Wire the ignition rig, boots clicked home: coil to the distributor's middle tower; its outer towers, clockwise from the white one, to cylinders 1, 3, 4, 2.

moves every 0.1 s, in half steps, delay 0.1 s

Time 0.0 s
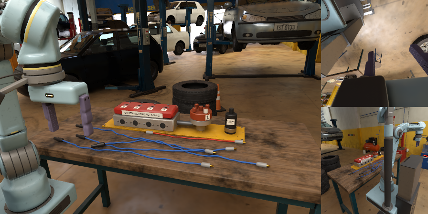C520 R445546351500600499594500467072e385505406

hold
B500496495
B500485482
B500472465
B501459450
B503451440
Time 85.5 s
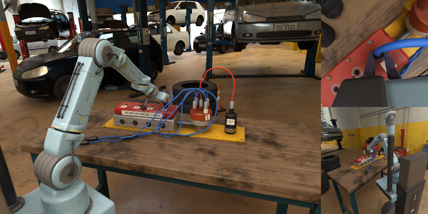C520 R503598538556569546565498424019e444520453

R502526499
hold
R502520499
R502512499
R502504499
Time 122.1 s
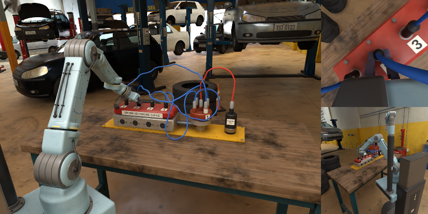C520 R465598552556569546565499424019e426520461

hold
R502518499
R500512500
R500504500
R500498500
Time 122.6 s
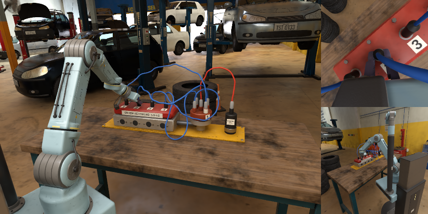C520 R465598552555570546565499424019e426520460

hold
hold
R499498498500500500510
R499498498500500500505
hold
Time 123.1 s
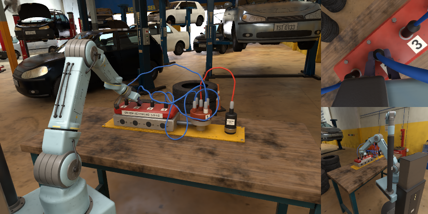C520 R465598552555570545565499424024e427519460

hold
hold
R498500501
R498500504500500500503
R495500503
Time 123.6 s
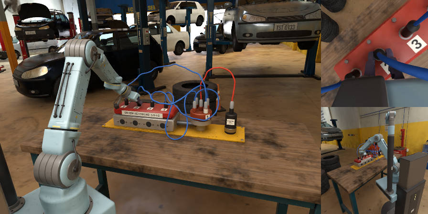C520 R465598552555571545565499424024e427519460

R494498499
R487494492
R480488484500500500509
R477484479
R476482478500500500518
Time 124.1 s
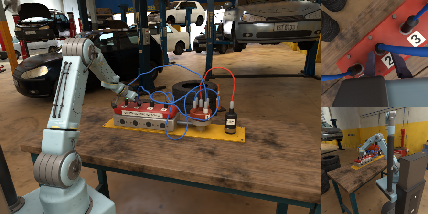C520 R461596550555570545565499424036e424517457

R468474473
R458464465498500501517
R454458459
R454458459500500500500
R459466467
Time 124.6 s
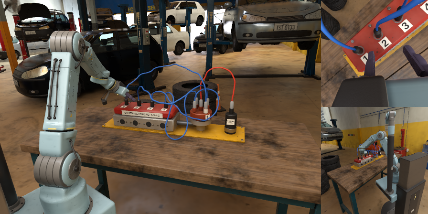C520 R451587541554571545565499424060e420512448

R469476475
R483488485
R494494494
hold
hold
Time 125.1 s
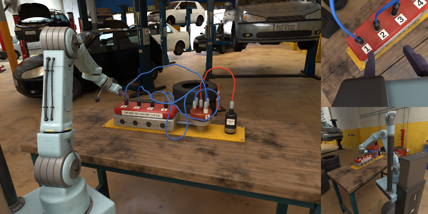C520 R445582536554571545565499424060e417509441

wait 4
R501502502
hold
R500500500
hold
hold
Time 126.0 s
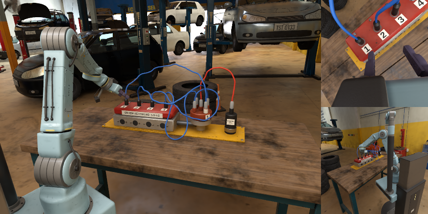C520 R445583536554571545565499424060e417509441

hold
hold
hold
hold
hold
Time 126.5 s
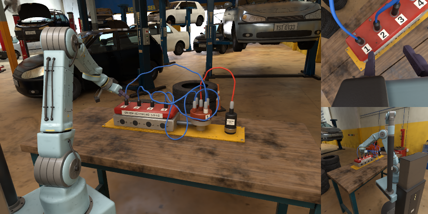C520 R445583536554571545565499424060e417509441

hold
hold
hold
hold
hold
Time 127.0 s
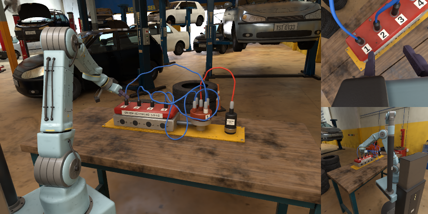C520 R445583536554571545565499424060e417509441

done
